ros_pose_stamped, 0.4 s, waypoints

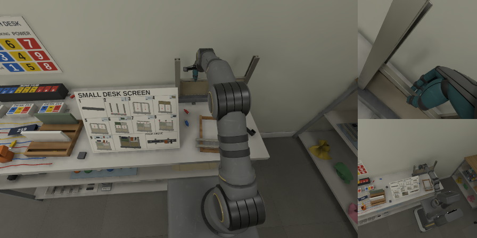R 669 25 163, -1 1 -100, 100 -4 -1, 8, tips 13 28 105, 18 48 106, 4 48 105. Base. Camera 14 154 694, 59 -4 -81, -6 -100 0
pose: {position: {x: 0.6689, y: 0.0251, z: 0.1628}, orientation: {x: -0.720, y: -0.694, z: 0.001, w: 0.008}}
gripper: {position: 0.0079}
thumb: {thumb_x: 0.0130, thumb_y: 0.0275, thumb_z: 0.1047}
index: {index_x: 0.0183, index_y: 0.0476, index_z: 0.1057}
middle: {middle_x: 0.0037, middle_y: 0.0484, middle_z: 0.1053}
base: {forward: 0.0000, left: 0.0000, turn_left: 0.000}

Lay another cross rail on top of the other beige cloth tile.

pose: {position: {x: 0.6688, y: 0.0248, z: 0.1604}, orientation: {x: -0.720, y: -0.694, z: 0.001, w: 0.008}}
gripper: {position: 0.0074}
thumb: {thumb_x: 0.0130, thumb_y: 0.0265, thumb_z: 0.1047}
base: {forward: 0.0001, left: 0.0000, turn_left: 0.000}
